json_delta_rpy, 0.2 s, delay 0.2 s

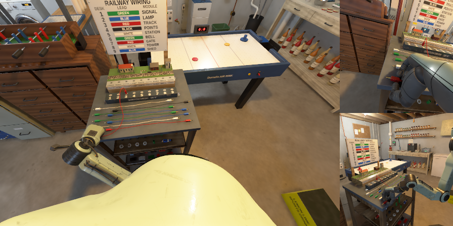R 310 500 -2, 3 39 -92, 100 7 6, 10, tips 22 36 128, 24 77 130, 8 53 90, -13 48 80. Base. Camera 101 14 668, 57 12 -81, 20 -98 0

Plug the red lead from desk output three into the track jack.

{"arm": {"position": {"x": 0.8, "y": 0.9, "z": 0.4}, "rotation": {"roll": 0.8, "pitch": 0.3, "yaw": -0.4}, "grip": 0.09}}
